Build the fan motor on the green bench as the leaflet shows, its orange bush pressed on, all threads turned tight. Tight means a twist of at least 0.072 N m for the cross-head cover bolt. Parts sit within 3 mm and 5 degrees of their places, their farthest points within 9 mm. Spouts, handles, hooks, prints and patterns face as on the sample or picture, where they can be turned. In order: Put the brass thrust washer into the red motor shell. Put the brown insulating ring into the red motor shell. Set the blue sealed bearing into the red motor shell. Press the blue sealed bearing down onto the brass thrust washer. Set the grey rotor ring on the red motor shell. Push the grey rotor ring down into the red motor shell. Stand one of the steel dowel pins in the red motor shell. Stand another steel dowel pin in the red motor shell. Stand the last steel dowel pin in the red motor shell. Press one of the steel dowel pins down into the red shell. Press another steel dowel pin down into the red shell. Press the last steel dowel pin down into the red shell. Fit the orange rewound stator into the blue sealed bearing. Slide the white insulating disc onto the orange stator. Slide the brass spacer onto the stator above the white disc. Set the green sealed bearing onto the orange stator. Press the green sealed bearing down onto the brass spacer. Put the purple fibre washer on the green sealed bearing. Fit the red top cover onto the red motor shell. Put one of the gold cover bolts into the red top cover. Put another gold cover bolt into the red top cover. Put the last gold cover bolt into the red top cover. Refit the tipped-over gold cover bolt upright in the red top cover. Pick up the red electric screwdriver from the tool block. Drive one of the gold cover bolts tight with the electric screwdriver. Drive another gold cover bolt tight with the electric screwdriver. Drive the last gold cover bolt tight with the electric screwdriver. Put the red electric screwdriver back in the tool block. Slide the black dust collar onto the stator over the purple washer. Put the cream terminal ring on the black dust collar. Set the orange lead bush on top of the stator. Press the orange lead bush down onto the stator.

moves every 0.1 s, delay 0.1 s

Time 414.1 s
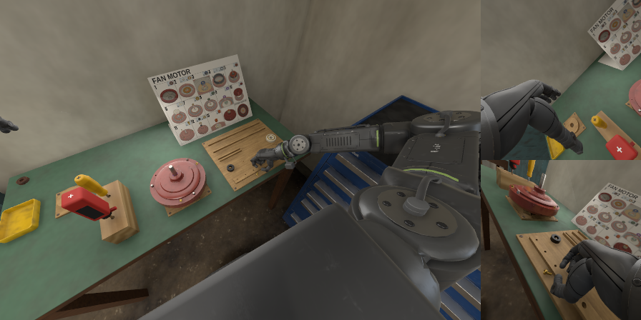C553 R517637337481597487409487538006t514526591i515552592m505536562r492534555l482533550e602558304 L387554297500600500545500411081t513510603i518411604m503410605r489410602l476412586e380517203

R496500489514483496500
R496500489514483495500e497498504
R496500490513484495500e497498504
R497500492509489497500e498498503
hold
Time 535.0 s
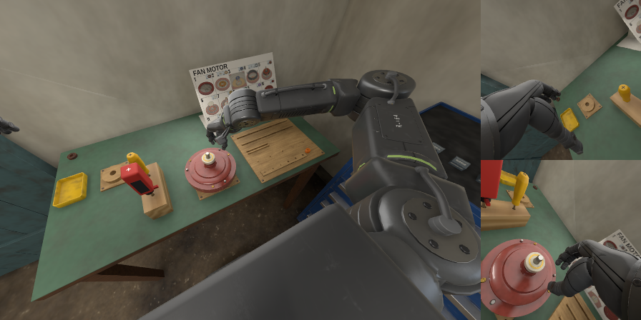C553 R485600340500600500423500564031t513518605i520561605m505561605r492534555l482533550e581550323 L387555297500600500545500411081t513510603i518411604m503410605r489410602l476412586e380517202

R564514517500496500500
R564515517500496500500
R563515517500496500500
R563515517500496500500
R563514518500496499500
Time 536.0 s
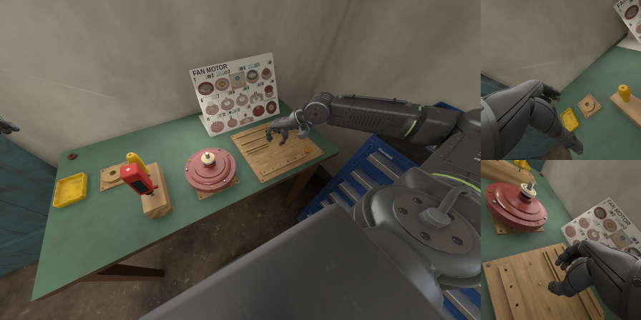C553 R539613356500600500416500554030t512518605i520560605m505560605r492534555l482533550e610551293 L387555297500600500545500411081t513510603i518411604m503410605r489410602l476412586e379517203

R563515518501496499500
R563515518500495499500
R560517516500495499500
R555520515501496500500
R546523512501497500500
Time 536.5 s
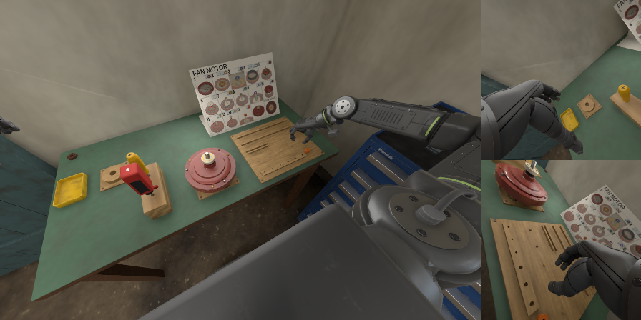C553 R562619362500600499413500549030t512518605i520560605m505560605r492534555l482533550e612551290 L387555297500600500545500411081t513510603i518411604m503410605r489410602l476412586e379517203

R535527509
R524526506501498499500
R513523503
R507517501
R502510499
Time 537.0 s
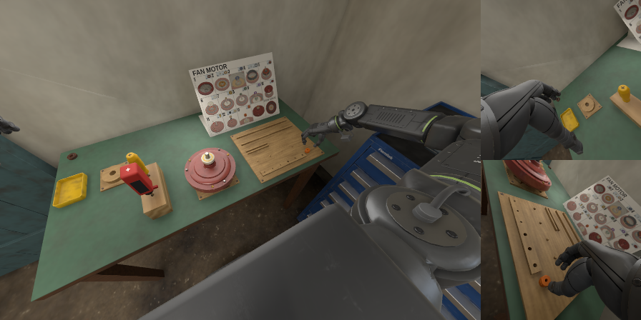C553 R575630366500600500411500546030t512518605i520560605m505560605r492534555l482533550e610552293 L387555297500600500545500411081t513510603i518411604m503410605r489410602l476412586e379517202

hold
R500500499500500500500
hold
hold
hold
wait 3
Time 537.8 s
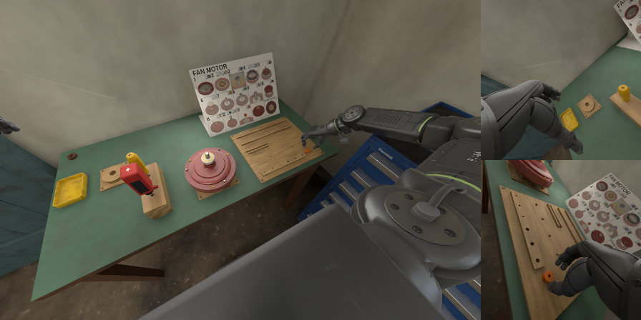C553 R575631366500600500411500546030t512518605i520560605m505560605r492534555l482533550e609553294 L387555297500600500545500411081t513510603i518411604m503410605r489410602l476412586e379517203

hold
R499499498
R498499498
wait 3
R500504498
R500510497
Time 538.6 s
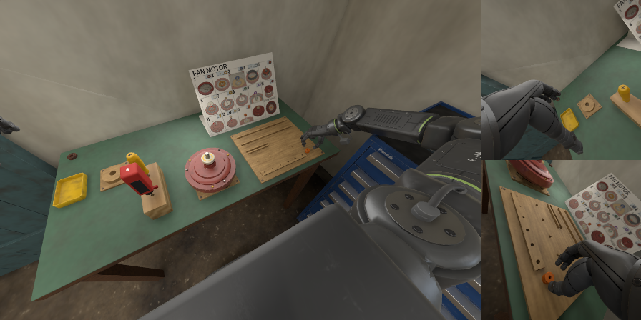C553 R574631366500600500411500546030t512518605i520560605m505560605r492534555l482533550e609553294 L387555297500600500545500411081t513510603i518411604m503410605r489410602l476412586e379517203

R500513497
R500514498
R500511498
R500509499500500500500
hold
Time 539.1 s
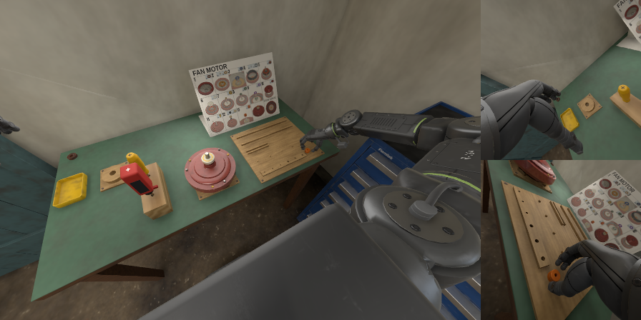C553 R575637365500600500411500546030t512518605i520560605m505560605r492534555l482533550e608554295 L387555297500600500545500411081t513510603i518411604m503410605r489410602l476412586e379517203

hold
hold
hold
Rt500504500i500497500m500497500
Rt500506500i500495500m500492500
Ri500495500
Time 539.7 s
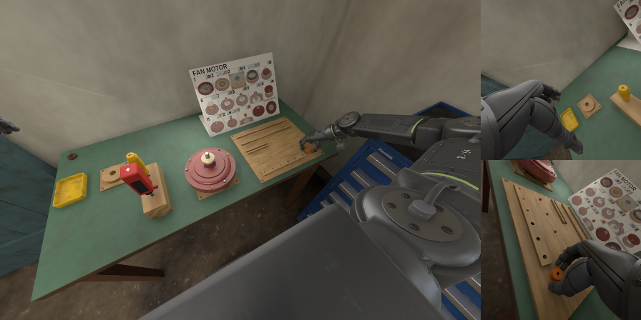C553 R575638365500600500411500546025t512521605i520558605m505557605r492534555l482533550e608554296 L387555297500600500545500411081t513510603i518411604m503410605r489410602l476412586e379517203

Rt500506500i500495500
Rt500505500i500495500m500496500
Rt500502500i500499500m500499500
Rt501508498i499497499m500496498r500500499l500500499
Rt501515495i499495498m500493497r500500497l500500498
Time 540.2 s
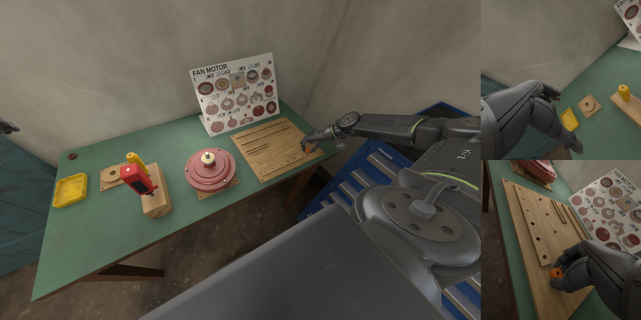C553 R575638365500600500411500546016t513524605i520553605m505553606r492534555l482533550e608554296 L387555297500600500545500411081t513510603i518411604m503410605r489410602l476412586e379517203

Rt502518493i499492497m500491496l501500498
Rl501501498
Rt501517494i499491497m500489496r500500498l501501498
Rr500500498
Rr500500498l500500498
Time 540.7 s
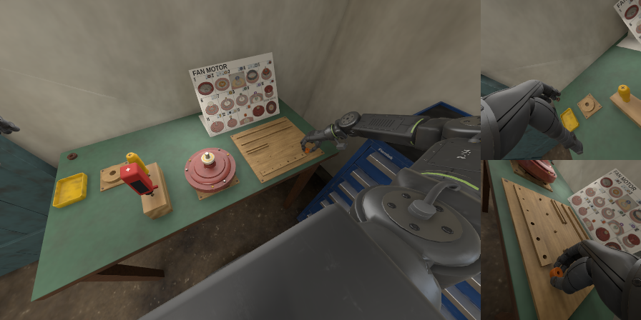C553 R575638365500600500411500546014t513526604i520552605m506552605r492534551l483534547e608554296 L387555297500600500545500411081t513510603i518411604m503410605r489410602l476412586e379517203

hold
Rr500500498l500500498
R500495498
R500486498
R496476498i498492498r500501498l500501499
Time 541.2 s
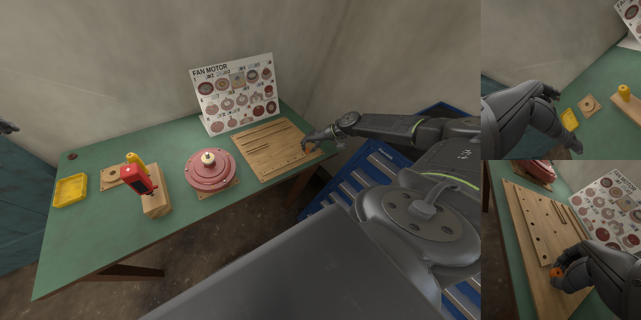C553 R575636365500600500411500546014t513526604i520552605m506552606r492534549l482534544e608553295 L387555297500600500545500411081t513510603i518411604m503410605r489410602l476412586e379517202

R489467496
R475464493500499500500
R460467489
R448473485500498500500r499501499l500501499
R441478483
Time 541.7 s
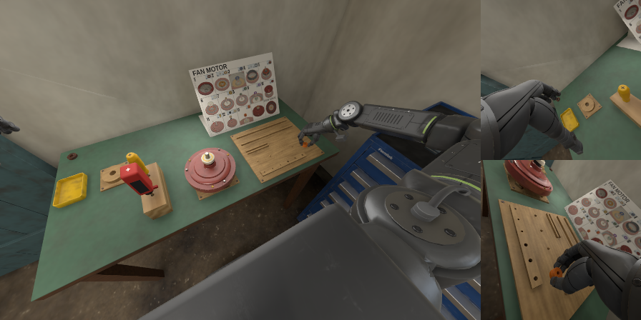C553 R563624362500600500411500545014t513526604i520552605m506552606r492535547l482535543e611551291 L387555297500600500545500411081t513510603i518411604m503410605r489410602l476412586e379517203

R438480483500498500500
R437482483
R437482482500498501500
R436482482
R437482482
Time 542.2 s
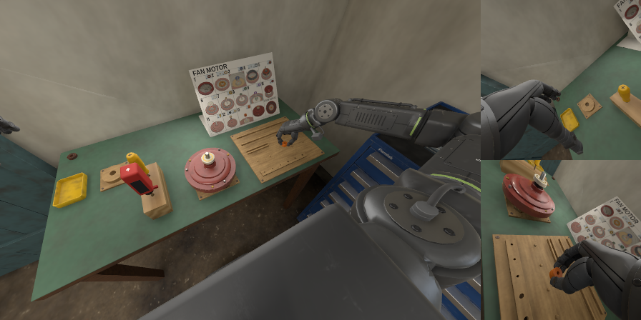C553 R538616356501600500410501543014t513526604i520552605m506552606r491536547l482536543e608552296 L387555297500600500545500411081t513510603i518411604m503410605r489410602l476412586e379517203

R437482482500499501500
R437482482
R437483482500498500500e473503534
R437482483e468500536
R437482483
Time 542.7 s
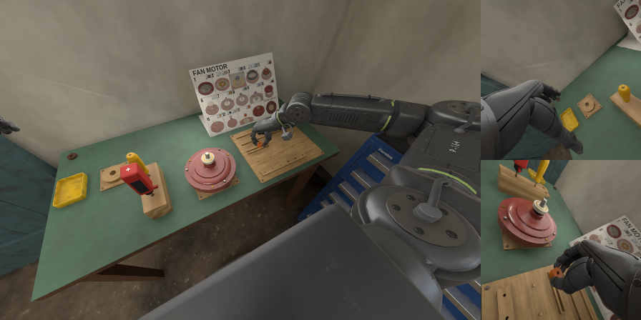C553 R511609349501600500409501541014t513526604i520552605m506552606r491536547l482536543e599553308 L387555297500600500545500411081t513510603i518411604m503410605r489410602l476412586e379517203

R438482483500499501500
R438483482500498501500
R441483483m499489494r500501500
R445485484
R450486486
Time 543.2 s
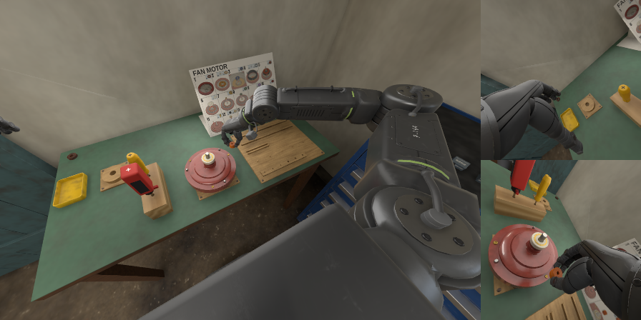C553 R486603342500600500408501539014t513526604i520552605m506552605r491536547l482536543e582554322 L387555297500600500545500411081t513510603i518411604m503410605r489410602l476412586e380517202

R456489487500499501500e459497520
R462492489
R468494490
R475498492
R482502494
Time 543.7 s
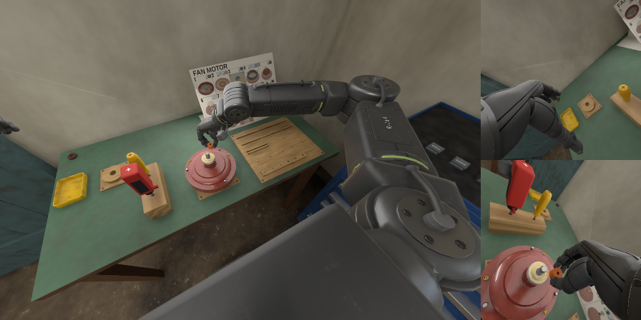C553 R470600338500600500408500539014t513526604i520552605m506552605r491536547l482536543e568553329 L387555297500600500545500411081t513510603i518411604m503410605r489410602l476412586e380517202

R489503496
hold
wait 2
R501500499
hold
hold
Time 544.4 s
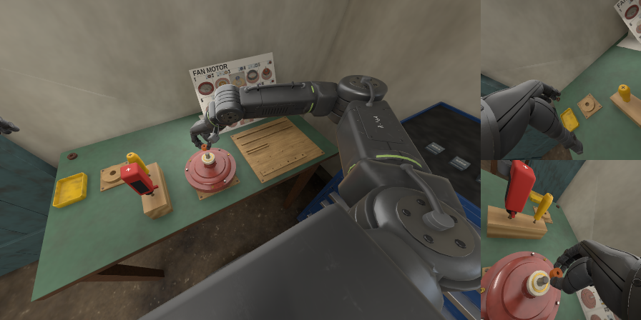C553 R467600337500600500408500539014t513526604i520552605m506552605r491536547l482536543e565554330 L387555297500600500545500411081t513510603i518411604m503410605r489410602l476412586e380517202

hold
hold
R502500500
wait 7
R503502495
R505504492
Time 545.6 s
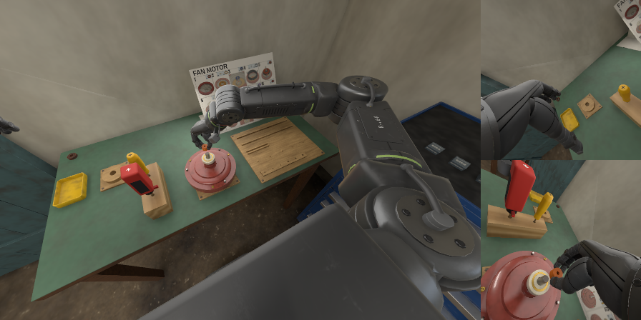C553 R468601337500600500408500539014t513526604i520552605m506552605r491536547l482536543e565554329 L387555297500600500545500411081t513510603i518411604m503410605r489410602l476412586e380517202

R505506492
R503507494
R502506496
R501505498
R501503499
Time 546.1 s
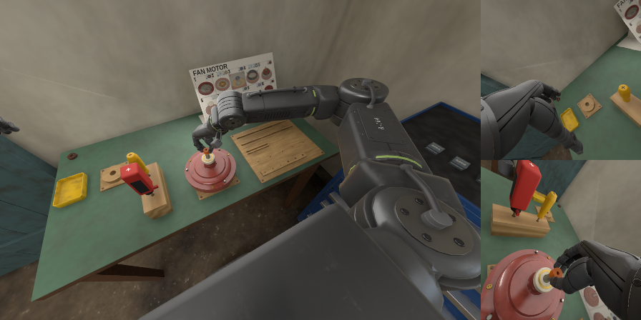C553 R469603335500600500408500539014t513526604i520552605m506552605r491536547l482536543e566555329 L387555297500600500545500411081t513510603i518411604m503410605r489410602l476412586e380517202

R501503499
R501503499
R501503499
R500503499
R500503499
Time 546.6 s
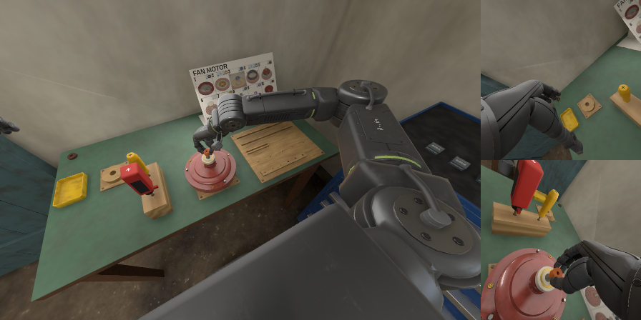C553 R469605335500600500408500539014t513526604i520552605m506552605r491536547l482536543e566556329 L387555297500600500545500411081t513510603i518411604m503410605r489410602l476412586e380517202

hold
R501501500
hold
R501500499
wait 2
Rt501509498i500496499m499494498
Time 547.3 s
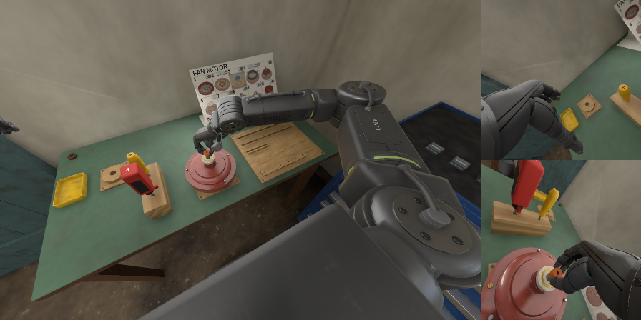C553 R469606335500600500408500539014t513526604i520552605m506552605r491536547l482536543e566556329 L387555297500600500545500411081t513510603i518411604m503410605r489410602l476412586e380517202

Rt501500500i500499500m500499500
Rt500499500i500501500m500501500
Rt500499500i499502500m501502500
Rt500499500i500503500m500502500
Rt500498500i500503500m500503500
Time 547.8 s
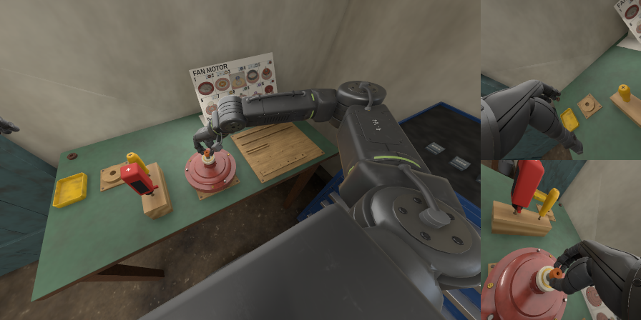C553 R469606335500600500408500539019t513523605i520554606m506554605r491536547l482536543e566556329 L387555297500600500545500411081t513510603i518411604m503410605r489410602l476412586e380517202

Rt500496500i500504500m500505500r500498502l500498502
Rt500497500m500504500r500499503l500499502
Rr500498506l500499504
Rr500500504l500499502
R501498500r500500502l501498503
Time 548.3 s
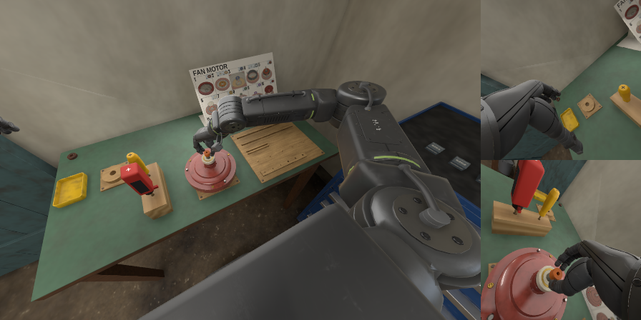C553 R469606335500600500408500539026t513520605i520558606m506559605r491534551l481534546e566556329 L387555297500600500545500411081t513510603i518411604m503410605r489410602l476412586e380517202

R501495500r500500502l501499503
R501492500l501499503
R501490499
R501491499r500500502
hold
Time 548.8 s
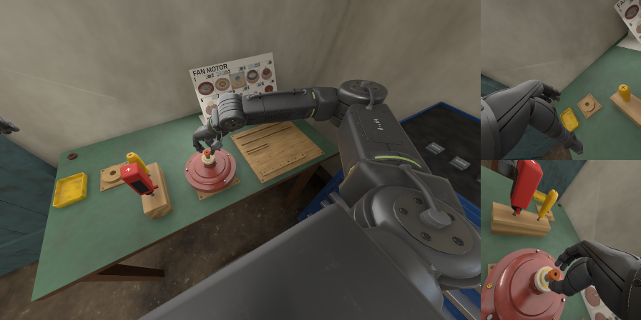C553 R469603335500600500408500539026t513520605i520558606m506559605r492534554l482532549e566555329 L387555297500600500545500411081t513510603i518411604m503410605r489410602l476412586e380517202

hold
hold
hold
Rt500506500i500494500m500495500
hold
Rt500506500i500494500m500495500
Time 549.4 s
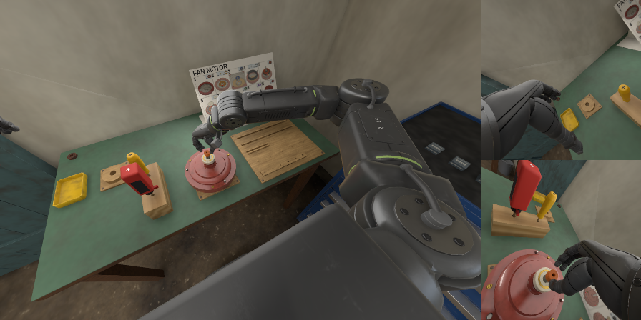C553 R469603335500600500408500539019t513524605i520554606m506555605r492534555l482532550e566555329 L387555297500600500545500411081t513510603i518411604m503410605r489410602l476412586e380517202

Rt500505500i500494500m500494500
Rt500505500i500494500m500495500
Rt500505500m500494500
Rt500506498i499496499m499497499
Rt501518493i498491496m499491496r500500498l500501499
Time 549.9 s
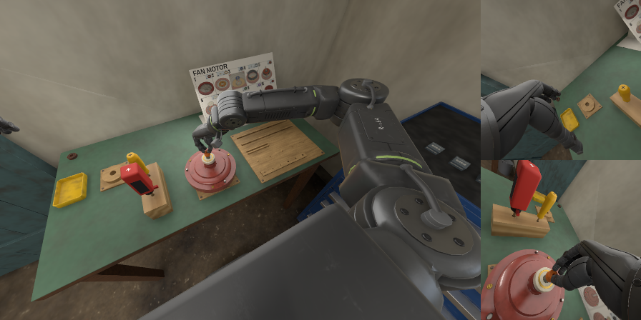C553 R469603335500600500408500539004t513531605i520547606m505548605r492534555l482532550e566555329 L387555297500600500545500411081t513510603i518411604m503410605r489410602l476412586e380517202

R500500500t500501500i500500499m500499500r500499500l500500501
Ri501502501l500500501
Rt500495502l500500501
R501500499
R501500499
hold
R501502499
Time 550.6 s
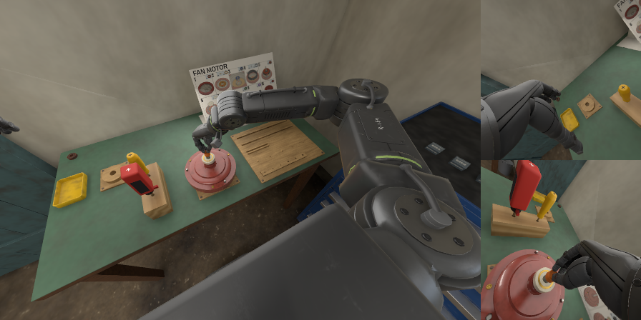C553 R469603335500600500408500539002t513532604i520547606m505547605r492533555l482533550e566555329 L387555297500600500545500411081t513510603i518411604m503410605r489410602l476412586e380517202

R501504499
R502506499
R502508499
R502510499500500499500
R502512499
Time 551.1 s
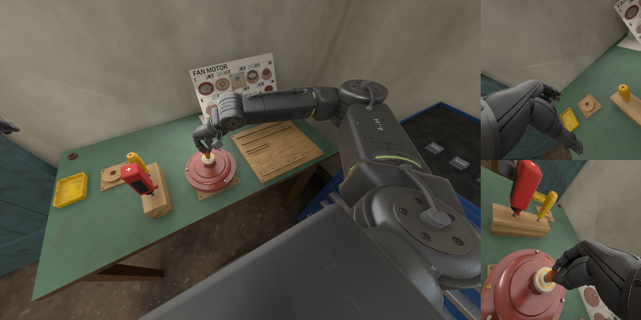C553 R469604336499600500408499538003t512531604i520547606m505545604r492533555l482533550e566556330 L387555297500600500545500411081t513510603i518411604m503410605r489410602l476412586e380517203

R502512500
Ri500499499
Rm500503502
R502511500m500505503
Rm500506504
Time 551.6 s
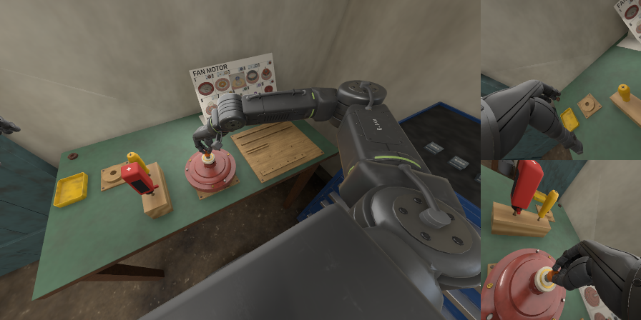C553 R469604336500600501408500538002t512531605i520547605m505543603r492533555l482533550e566556330 L387555297500600500545500411081t513510603i518411604m503410605r489410602l476412586e380517204

Rt502502500i499499500
R502509500t502503500i499500500m500506504
R502507500t502496501i500505501m501511504
R502503500t501485501i500515501m501520503
R501501500t501477500i501521500m500523502
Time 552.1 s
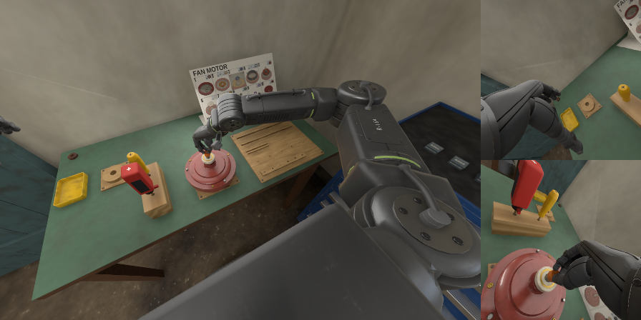C553 R469604336500600500408500538005t512532604i520552606m505546603r492533555l482533550e565556330 L387555297500600500545500411081t513510603i518411604m503410605r489410602l476412586e379517203

R501498499500500500500t501475500i500520499m500526502e501496500
R500493499t500482499i500511499m500524502e499492501
R500486498t500494499m500509500e499490501
R501479498t500499500m500501500
R501472498m500497500
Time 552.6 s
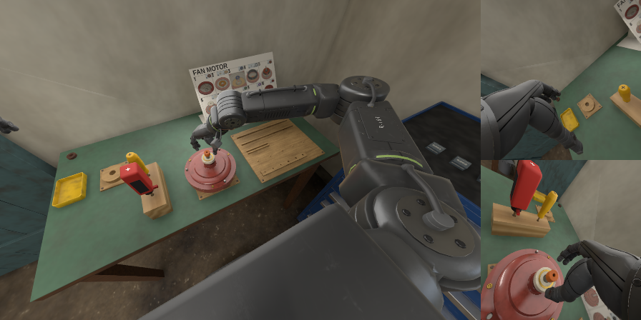C553 R469600335500600500408500538052t512507604i520571605m505573605r492533555l482533550e566553329 L387554297500600500545500411081t513510603i518411604m503410605r489410602l476412586e380517202

R501467499
R501464500
R501466499
R501471499
R500481499
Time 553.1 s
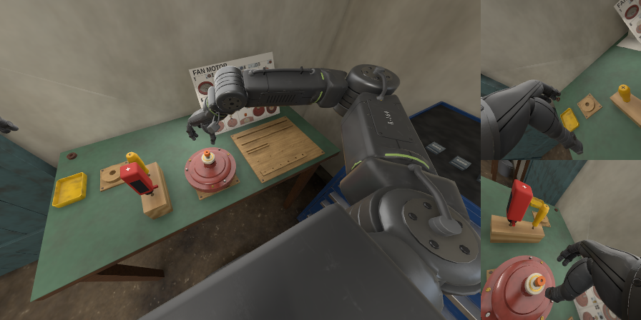C553 R469587335500600500408500538051t512508604i520571605m505571605r492533555l482533550e566547329 L387554297500600500545500411081t513510603i518411604m503410605r489410602l476412586e380517202

hold
hold
hold
hold
hold
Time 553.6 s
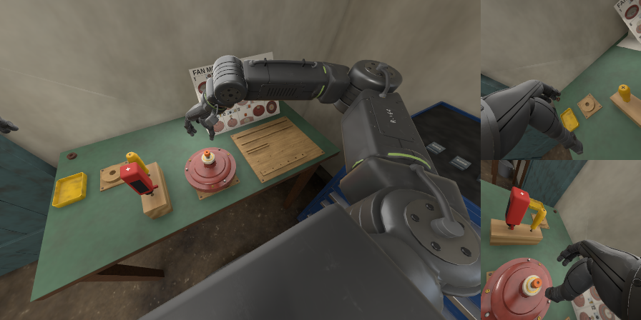C553 R469585335500600500408500538051t512508604i520571605m505571605r492533555l482533550e566546329 L387554297500600500545500411081t513510603i518411604m503410605r489410602l476412586e380517202

hold
hold
hold
hold
hold
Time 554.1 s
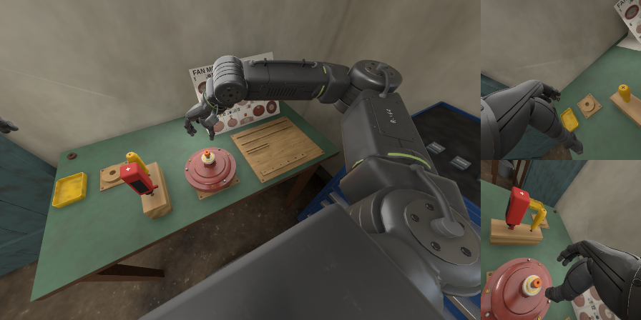C553 R469585335500600500408500538051t512508604i520571605m505571605r492533555l482533550e566546329 L387554297500600500545500411081t513510603i518411604m503410605r489410602l476412586e380517202

done
